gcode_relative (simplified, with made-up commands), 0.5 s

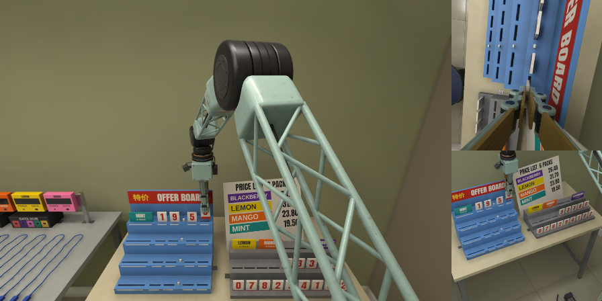R 869 304 292, -1 -1 -100, 100 0 -1, 4. Base. Camera 73 210 857, 94 0 -34, 0 -100 0

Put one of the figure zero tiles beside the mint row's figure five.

G91 G1 X2.7 Y4.0 Z-10.6 A0.0 B0.0 C0.0 S0.0
